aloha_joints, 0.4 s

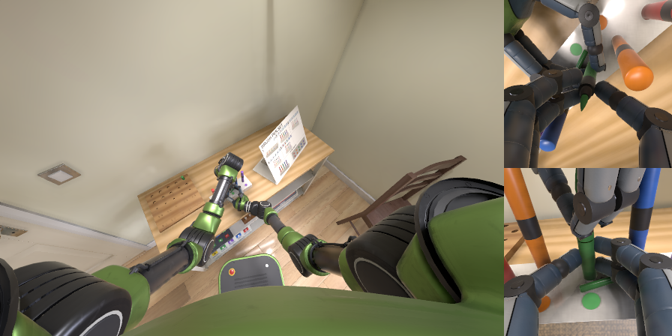R joints -19 3 52 113 -54 -37, 542 48 64, 88 46 -11, 46 -89 0, 8, tips 0 -13 145, 12 12 146, -12 12 146. L joints -26 17 79 -35 -95 -92, 547 52 110, -2 -10 -99, 41 90 -10, 11, tips 0 15 145, 12 -14 146, -12 -12 146. Torso joints 747. Base. Camera 103 -11 939, 53 -8 -84, -15 -99 0
[-0.446, 0.292, 1.386, -0.602, -1.651, -1.605, 0.09, 0.000, 0.015, 0.145, 0.012, -0.014, 0.146, -0.012, -0.012, 0.146, -0.338, 0.046, 0.916, 1.966, -0.939, -0.641, 0.06, 0.000, -0.013, 0.145, 0.012, 0.012, 0.146, -0.012, 0.012, 0.146, 0.747, 0.000, 0.000, 0.000]

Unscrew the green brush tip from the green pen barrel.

[-0.411, 0.204, 1.508, -0.374, -1.237, -2.458, 0.09, 0.000, 0.015, 0.145, 0.012, -0.013, 0.146, -0.012, -0.012, 0.147, -0.338, 0.046, 0.916, 1.965, -0.938, -0.639, 0.00, 0.000, 0.009, 0.134, 0.012, -0.008, 0.137, -0.012, -0.010, 0.135, 0.747, 0.000, 0.000, 0.000]
